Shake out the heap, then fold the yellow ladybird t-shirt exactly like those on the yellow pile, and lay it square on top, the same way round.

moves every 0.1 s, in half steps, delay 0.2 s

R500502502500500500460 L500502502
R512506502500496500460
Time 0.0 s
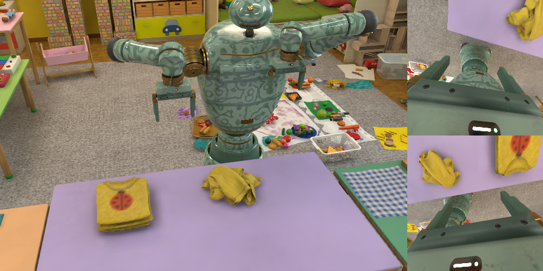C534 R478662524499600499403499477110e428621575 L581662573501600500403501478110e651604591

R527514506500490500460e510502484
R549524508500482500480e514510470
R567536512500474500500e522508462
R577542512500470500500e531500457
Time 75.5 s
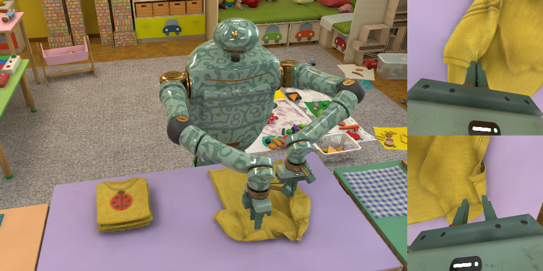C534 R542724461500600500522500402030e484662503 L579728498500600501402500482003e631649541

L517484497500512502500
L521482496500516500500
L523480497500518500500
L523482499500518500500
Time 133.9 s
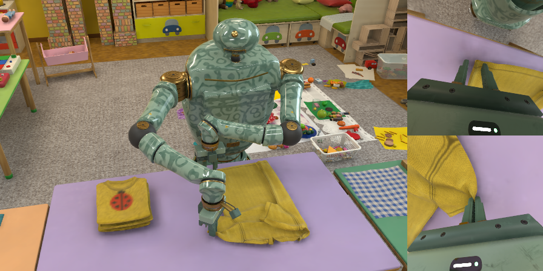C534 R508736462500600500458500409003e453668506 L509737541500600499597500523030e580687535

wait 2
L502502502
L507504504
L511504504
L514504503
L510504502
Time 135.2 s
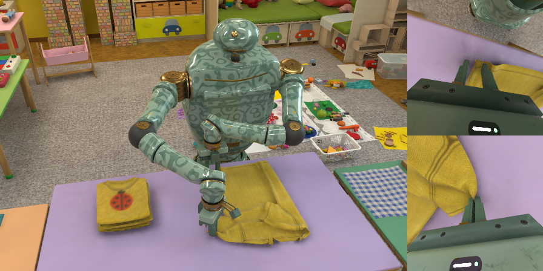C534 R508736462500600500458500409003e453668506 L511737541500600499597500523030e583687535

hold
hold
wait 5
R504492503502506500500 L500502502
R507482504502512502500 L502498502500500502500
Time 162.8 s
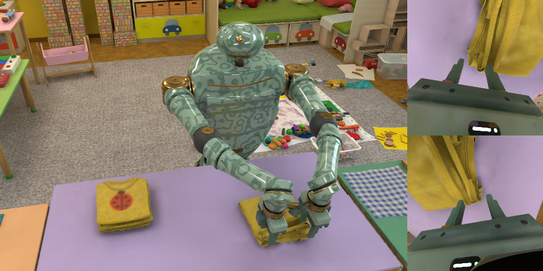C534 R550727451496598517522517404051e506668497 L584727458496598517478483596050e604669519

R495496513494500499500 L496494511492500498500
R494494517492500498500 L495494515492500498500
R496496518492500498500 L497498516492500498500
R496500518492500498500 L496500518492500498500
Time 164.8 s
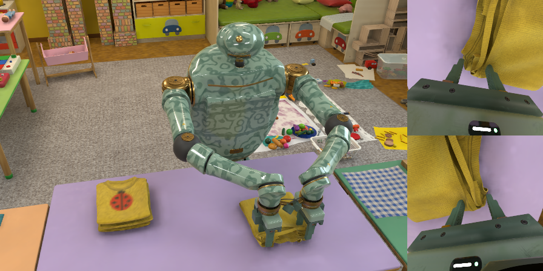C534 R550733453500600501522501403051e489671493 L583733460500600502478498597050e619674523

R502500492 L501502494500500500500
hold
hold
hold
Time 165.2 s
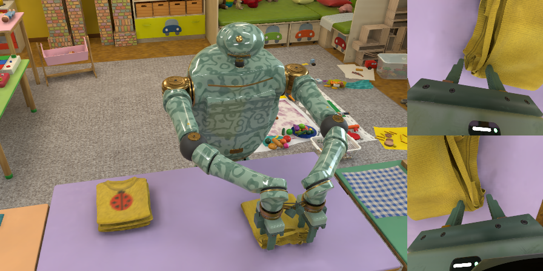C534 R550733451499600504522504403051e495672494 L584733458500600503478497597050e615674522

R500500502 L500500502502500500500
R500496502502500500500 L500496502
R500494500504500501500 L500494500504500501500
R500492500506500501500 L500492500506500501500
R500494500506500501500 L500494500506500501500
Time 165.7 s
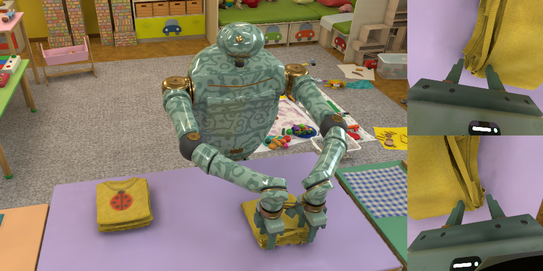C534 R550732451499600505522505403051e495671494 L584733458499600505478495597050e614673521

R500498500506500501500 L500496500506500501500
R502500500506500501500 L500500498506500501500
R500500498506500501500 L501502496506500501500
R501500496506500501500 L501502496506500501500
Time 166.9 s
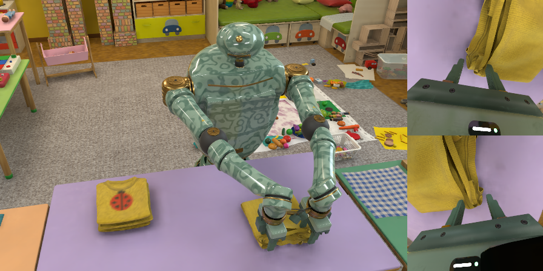C534 R550732450497599517522517404051e512671500 L584732456496598517478482596050e594672519

hold
R498502500
Le506498499
hold
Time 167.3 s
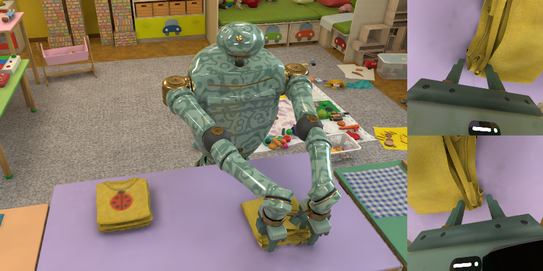C534 R550733450497598517522518404051e513671501 L584733456496598517478482596050e592672519

hold
hold
hold
Re511496506
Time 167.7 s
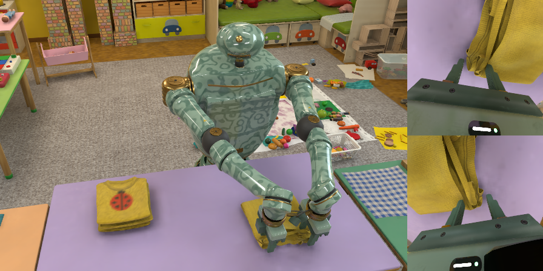C534 R550733450496598517522517404051e512671500 L584733456496598517478482596050e593672519

R500504500e513496507
R500506500e514498509
R500506500e511498506
R500508500e509498504
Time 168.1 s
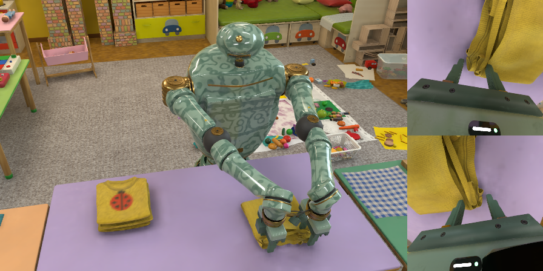C534 R550734450496598517522518404051e514671501 L584733456496598517478482596050e592672519

Re509498506
R502506502 Le510496500
R502506502e509498506
R500506500e504498503
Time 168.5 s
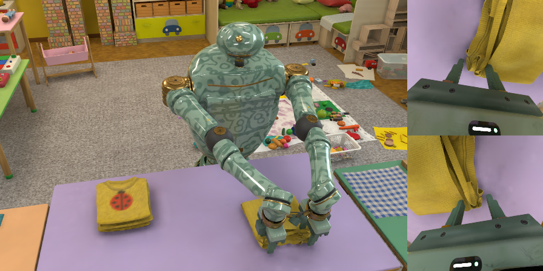C534 R550735450496598517522518404051e516672502 L584733456496598517478482596050e592672519

R500506500e489500494
R500506500e495500497
R498506500e518496512
R500506502e518496512
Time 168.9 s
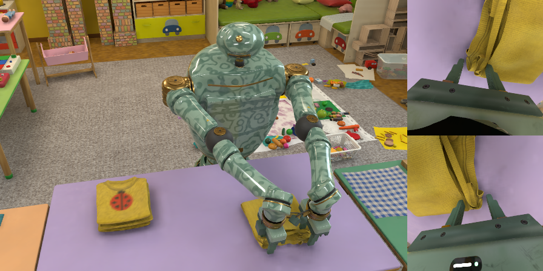C534 R550736450496598517522518404051e515672502 L584733456496598517478482596050e592672519

R500506502e489500494 Le510498500
R500502500e500496500 Le500496500
Re509496504
hold
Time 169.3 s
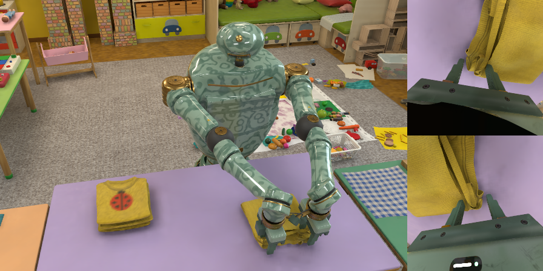C534 R550736450497598517522517404050e517672503 L584733456496598517478482596050e592672519

L500500500
hold
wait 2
L500504500e490496500
L500506500e482496500
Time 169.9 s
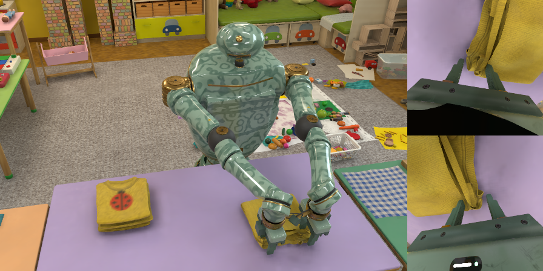C534 R550736450496598517522518404051e517672503 L584733456496598517478482596050e592672519

L500506502e490498500
L498506502e504498501
L500506500e510500500
L500506500e508500500
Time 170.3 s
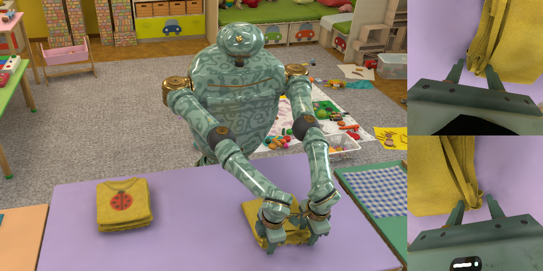C534 R550736450497598517522518404051e517672503 L584734457496598517478482596050e590672519

L500506500
L500506500
L500508500
L500508500
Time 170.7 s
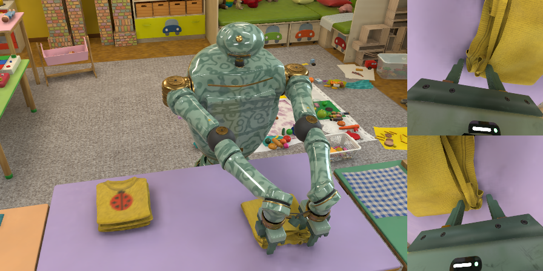C534 R550736450496598517522518404051e517672503 L584735457496598517478482596050e591672519

L500502500
hold
hold
hold
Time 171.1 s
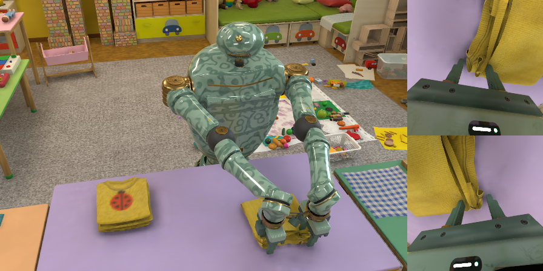C534 R550736450496598517522518404051e517672503 L584735457496598517478483596050e591672519

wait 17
R500504500 L500504500
R500506500 L500506500
hold
hold
R500506500500500500460 L500506500500500500460
R500506500500500500460 L500506500500500500460
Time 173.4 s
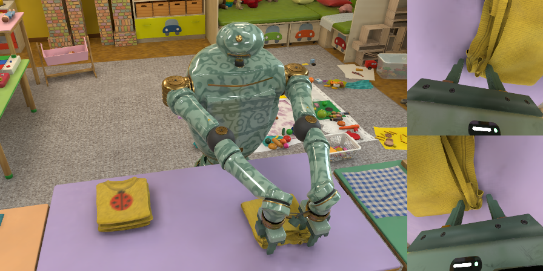C534 R550736450497599517522517404050e517672503 L584735457496598517478483596050e591672519

R500504500500500500464 L500506500500500500460
R500508500 L500506500500500500490
L500510498500500500494
R500508500 L500508500500500500493
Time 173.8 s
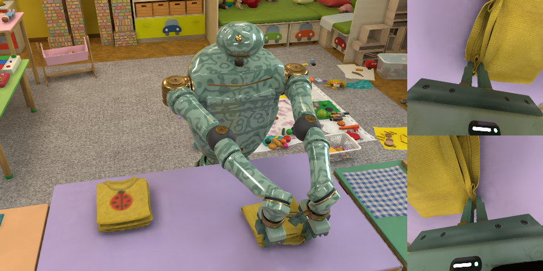C534 R550735450497598517522517404007e517672503 L584734457496598517478483596013e591672519

R500508498
L500510498
R500506498 L500508498
hold
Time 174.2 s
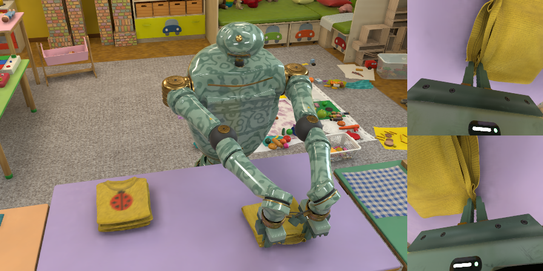C534 R550735450496598517522517404007e519672504 L584734457496598517478483596008e592672519

hold
hold
L500506498
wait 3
Re487500493 Le488498500
hold
L498508500
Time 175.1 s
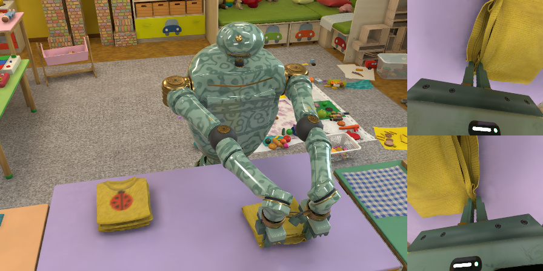C534 R550735450496598517522517404007e519672504 L584734457496598517478483596008e593672519

hold
hold
R500502500e475498485 L500502498e521500498
R502496502e449498471 L500496498e541498498
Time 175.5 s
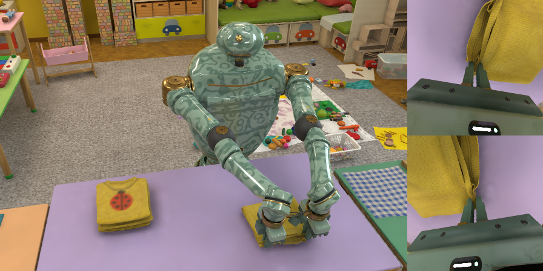C534 R550735450496598517522517404007e517672503 L584734457496598517478483596008e591672519

R499490504e445494470 L500488500498500500500e551496500
R497482505498500500500e453490478 L499482504e551492502
R498478508e462486484 L499476506498500500500e540488504
R498478510e470486488 L498476508498498500500e534488503
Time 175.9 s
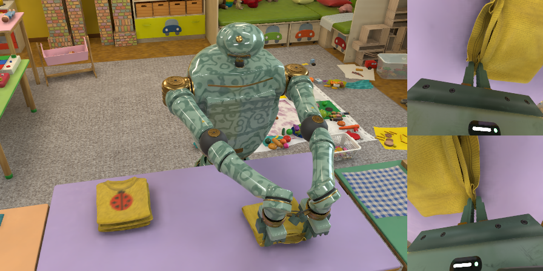C534 R550733450496599516522517404007e507671498 L584732457497599516478483596007e601672519

R496478509500500500500 L498478508e530488504
R496478509 L498478508498500502500e528486504
R498478510 L498478510e524486501
R498478512498500500500 L498478512
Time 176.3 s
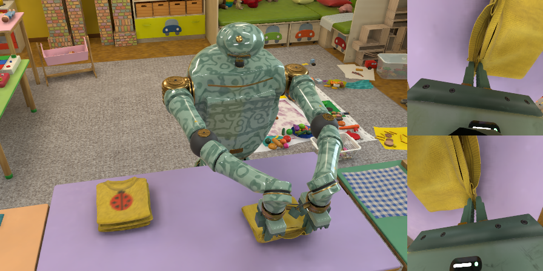C534 R550728452496599515522515404007e501669495 L584727458497599515477485596007e607670520

R498480512 L498480512500500500500
R495480513 L496480511
R496484511 L498484512
R498490510 L498488510500500500500
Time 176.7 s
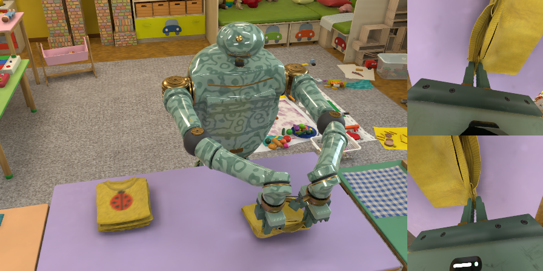C534 R549724453497599514522514404007e497667494 L583723460497599514478486596007e611668520

hold
R500500502
hold
hold
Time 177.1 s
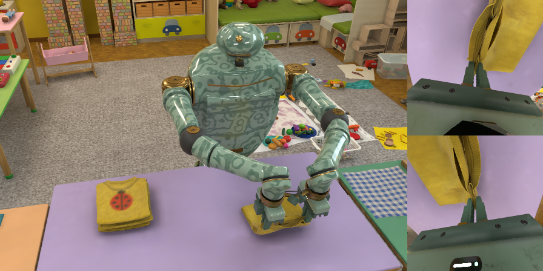C534 R549721455497599514522514404007e495666493 L583720462497599514478486596007e614667521

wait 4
R499492506498500500500 L499492506498500500500
R498480512496500499500 L498480512496500499500
R494466517494500499500 L496466518492500498500
R494458521494500499500 L495460523492500498500
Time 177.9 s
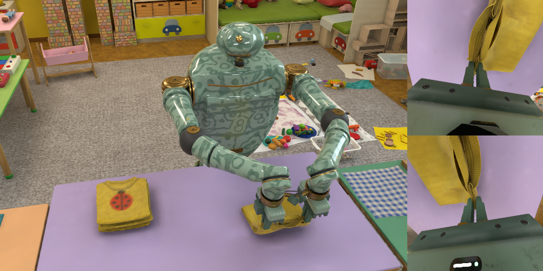C534 R549720456497599513522513403007e493664493 L583719462497599513478486597007e616666521

R496454522494500499500 L495458523492500498500
R496454522492500498500 L496456522492500498500
R494454519492502498500 L496454520492500498500
R494452517492500498500 L494452519492500498500
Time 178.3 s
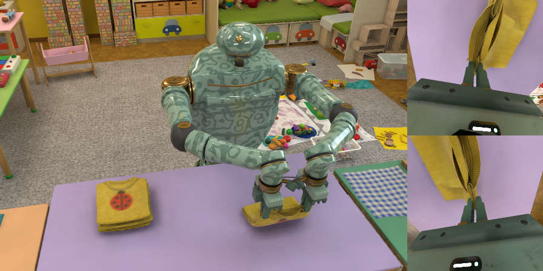C534 R548710460498600507522508403007e486659492 L582710467498600507478493597007e623661524

R497452514494500499500 L494454517492500498500
R498450512492500498500 L497452514492500498500
R497452514492500498500 L497452514492500498500
R495452513492500498500 L498450512493500496500
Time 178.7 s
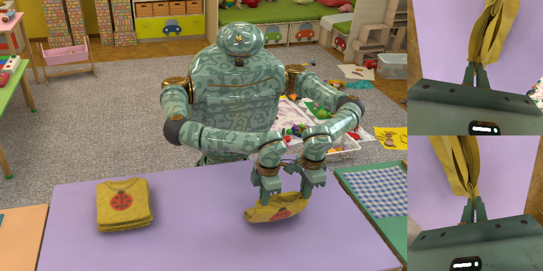C534 R547700463499600501522502403007e482652492 L581700471499600501477499597007e627654526

R496450511492500498500 L498450512493500496500
R498448510490500498500 L498450510492500498500
R498450508490500498500 L499448506492500498500
R499450504492500498500 L499448504492500498500
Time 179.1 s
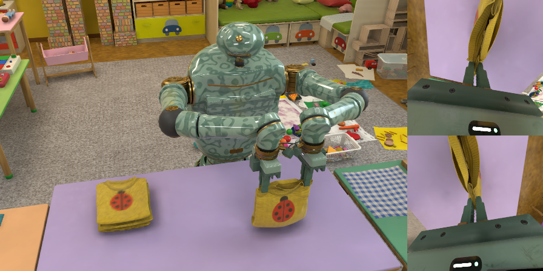C534 R547690465501600496522496403007e480646492 L581690473501600496477505597007e629649527

R500450500492500498500 L500450502490500498500
R503448496488500498500 L500450498488500498500
R503448495488500498500 L501448494488500498500
R501450494488500498500 L502450492490500498500
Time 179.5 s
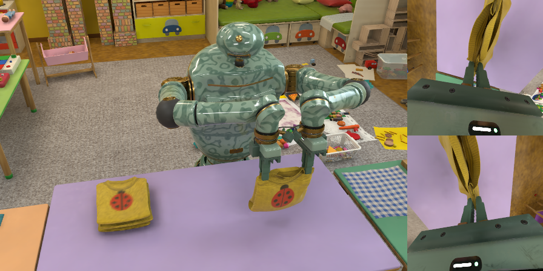C534 R547679465502599490522489403006e478639494 L580679473503599489478511597007e629642529

R502460492491500496500 L502460492492500498500
R502472492492500498500 L501472494492500498500
R501486496496500499500 L501486496
L500496500
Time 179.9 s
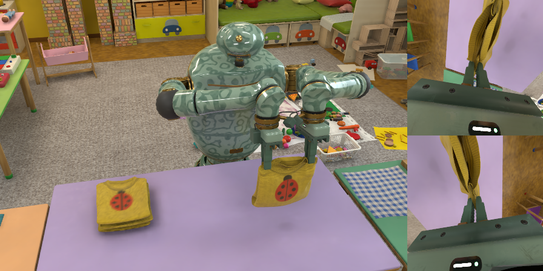C534 R547668464504598481522481404006e479633496 L581668471504598481478519596007e628636531

hold
hold
hold
hold
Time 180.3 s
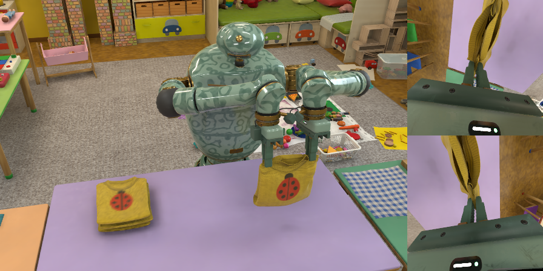C534 R547666463505598480522480405006e479633496 L581667471504598480478520595007e628635531

hold
hold
hold
hold
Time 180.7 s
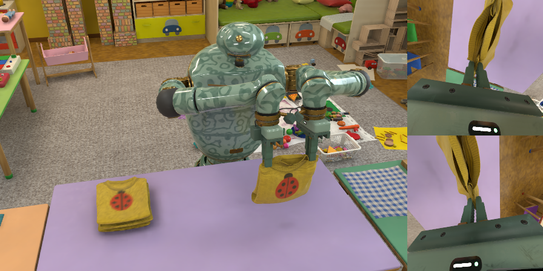C534 R547666463505598480522480405006e479633496 L581667471504598480478520595007e628635531

hold
hold
hold
hold
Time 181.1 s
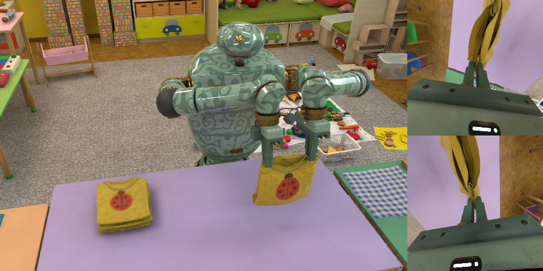C534 R547667463505598480522480405006e479633496 L581667471504598480478520595007e628635531

hold
hold
hold
hold
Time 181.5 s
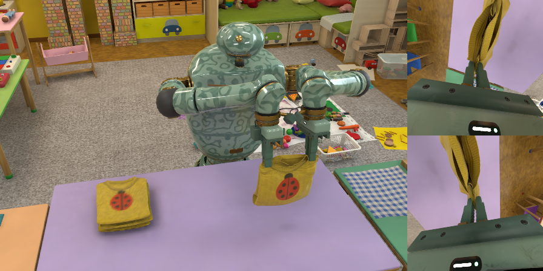C534 R547667463505598480522480405006e479633496 L581667471504598480478520595007e628635531

hold
hold
hold
B499497500
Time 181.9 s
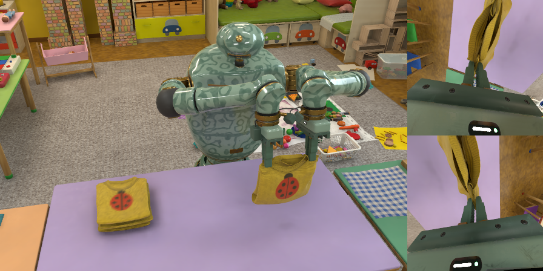C534 R547667463505598480522480405006e479633496 L581667471504598480478520595007e628635531

B497492500
L498500502 B494487500
B491482499
B489476499
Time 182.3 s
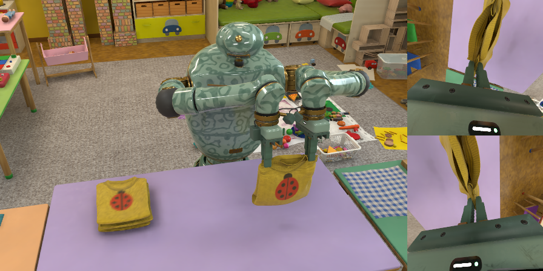C534 R545667463504598480522480405006e476633497 L579667471504598480478520595007e625635531

B487471499
B485466499
B484462499
B482457500
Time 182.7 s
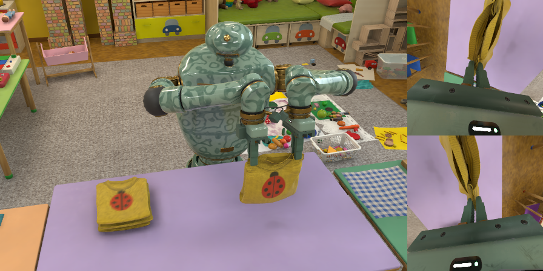C534 R533667466504598480522480404006e463633500 L567667473504598480478520595007e612635533

B480454499
B478451499
B477449499
B476446499
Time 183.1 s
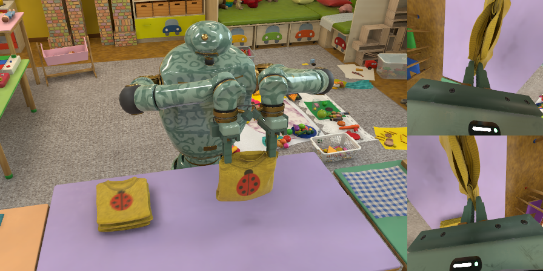C534 R513667469504598480521480404006e442633504 L547667477504598480478520595007e591635537

B476445498
B475443498
B475443498
B474443499
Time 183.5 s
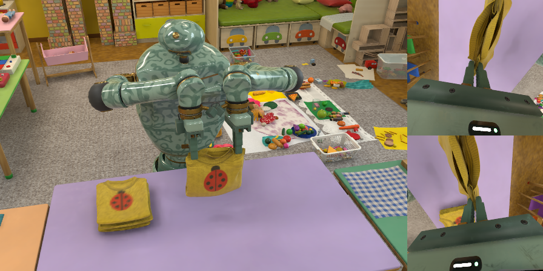C534 R488667474504598480521480404006e416633509 L521667482504598480479520596007e565635542

B475443499
B476445499
R500502500 B476445498
B477448498
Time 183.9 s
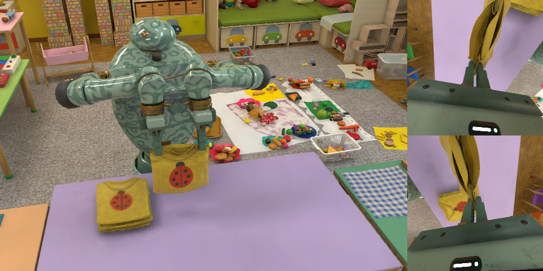C534 R461666480504598480521480404006e390633514 L495666487504598480479521596007e539635547

B478450499
B479453499
B481457499
B483461499
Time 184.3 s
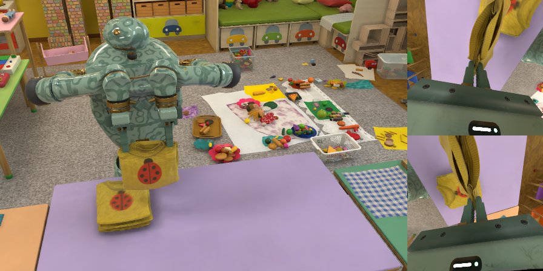C534 R437667484504598480520480404006e366633519 L471667492504598480479520596007e516635551

B485466499
B487470499
B489475499
B491481500
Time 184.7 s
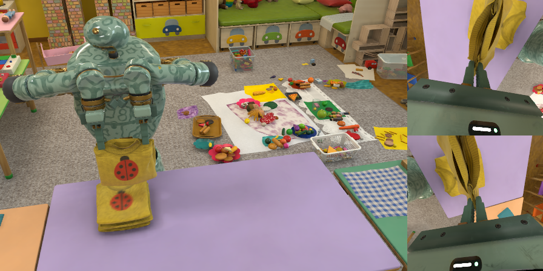C534 R419667488504598480520480404006e350633523 L453667495504598480480520596007e500635554

B494486500
B496491500
hold
hold
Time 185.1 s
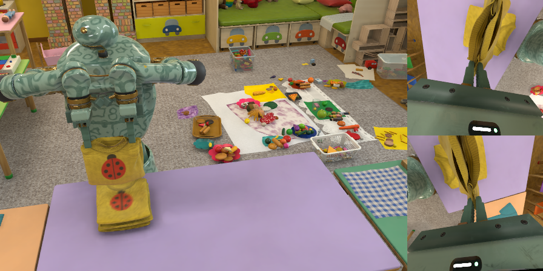C534 R411666490504598480520480404006e343633524 L445666497504598480480521596007e493635555

hold
hold
hold
hold
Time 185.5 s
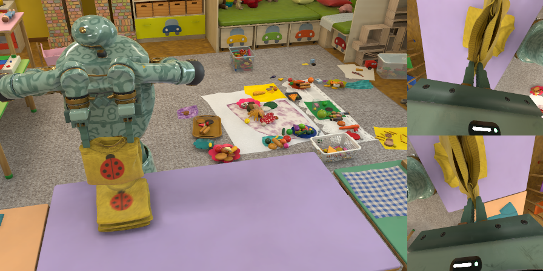C534 R411667490504598480520480404006e343633524 L444667497504598480480520596007e492635555

hold
hold
hold
hold
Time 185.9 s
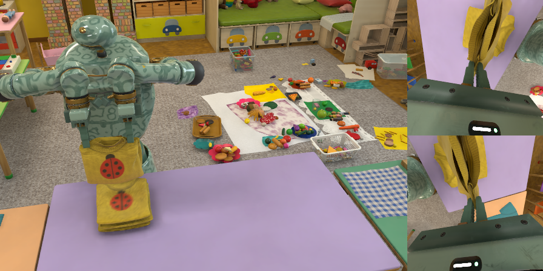C534 R410667490504598480520480404006e343633524 L444667497504598480480520596007e492635555

hold
hold
hold
hold
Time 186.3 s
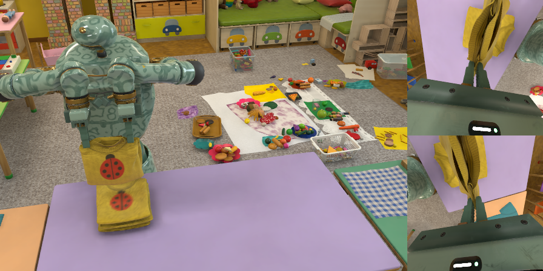C534 R410667490504598480520480404006e343633524 L444667497504598480480520596007e492635555

hold
hold
hold
hold
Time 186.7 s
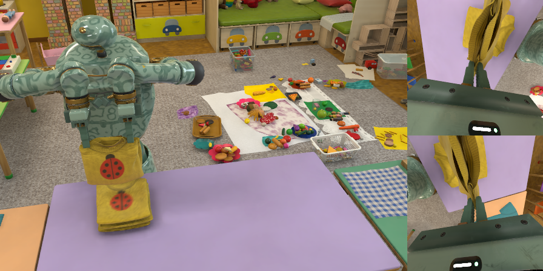C534 R410667490504598480520480404006e343633524 L444667497504598480480520596007e492635555

hold
hold
hold
R504502493498500500500 L504502493498500500500
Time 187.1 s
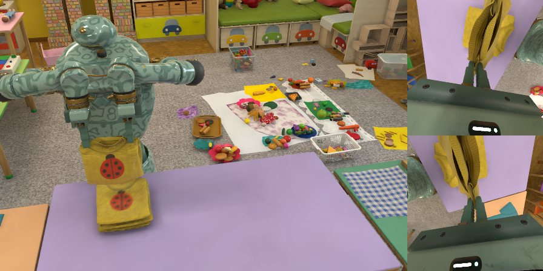C534 R410667490504598480520480404006e343633524 L444667497504598480480520596007e492635555

R508502479494500499500 L510502480496500499500
R515502466492500498500 L515502466492500498500
R517502459490500498500 L519502459490500498500
R517502457488500498500 L520504455488500498500
